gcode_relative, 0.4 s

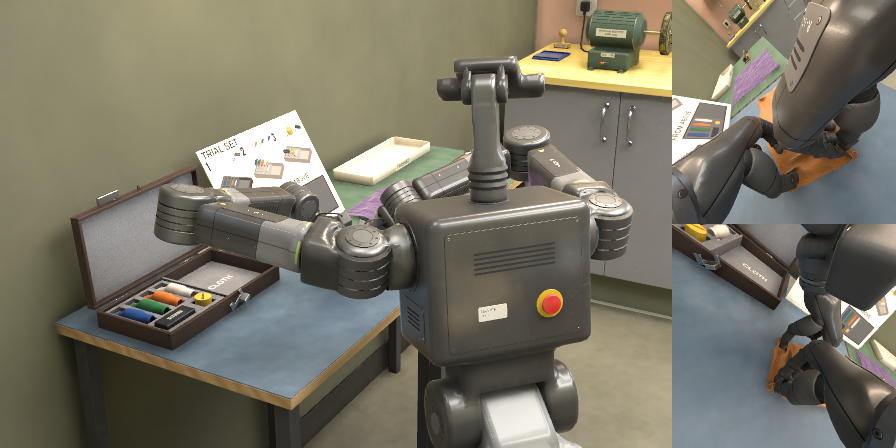R 414 111 22, 0 -1 -100, 87 50 0, 0, tips 15 41 125, 21 53 126, 4 49 125, -13 47 122, -28 49 109. L 489 148 17, 2 -2 -100, -67 74 -3, 37, tips 15 -20 124, 24 -73 125, 6 -72 126, -10 -40 66, -21 -39 60. Base. Camera -1264 649 862, 89 -26 -37, -29 -96 -2

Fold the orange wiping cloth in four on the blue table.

T1 G91 G1 X-0.3 Y-0.1 Z0.2
T2 G91 G1 X-0.4 Y-0.3 Z-1.1 A0.0 B0.0 C0.0 S27.0
T2 M100 (thumb) -0.1 -5.3 0.1
T2 M100 (index) 0.0 3.8 0.0
T2 M100 (middle) 0.0 6.2 -0.1
